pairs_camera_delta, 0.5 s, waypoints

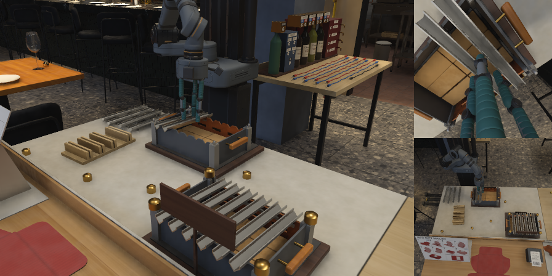R -53 -77 1215, -4 93 36, -75 -27 60, 41. Base. Camera 544, 0 -91 -41

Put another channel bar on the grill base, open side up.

position x=-9 y=-26 z=+2 grip=+8 | base forward=+0 left=+0 turn_left=+0.0
